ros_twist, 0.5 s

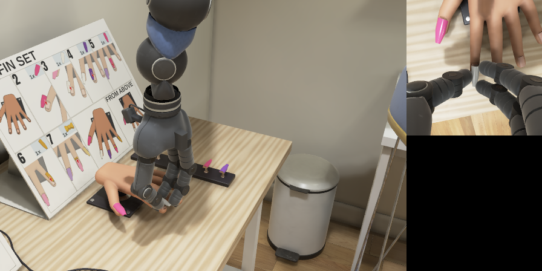R 673 83 80, 0 -4 -100, -69 -72 4, 6, tips 0 -14 177, 15 15 178, -15 13 178. Base. Camera 672 779 599, -8 -87 -49, -100 7 4

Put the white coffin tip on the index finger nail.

twist: {linear: {x: -0.002, y: 0.001, z: -0.010}, angular: {x: 0.02, y: 0.02, z: 0.01}}
gripper: {position: 0.000}
thumb: {thumb_x: 0.000, thumb_y: 0.000, thumb_z: 0.000}
index: {index_x: 0.000, index_y: 0.000, index_z: 0.000}
middle: {middle_x: 0.000, middle_y: 0.000, middle_z: 0.000}
cmd_vel: {linear: {x: 0.000, y: 0.000}, angular: {z: 0.000}}
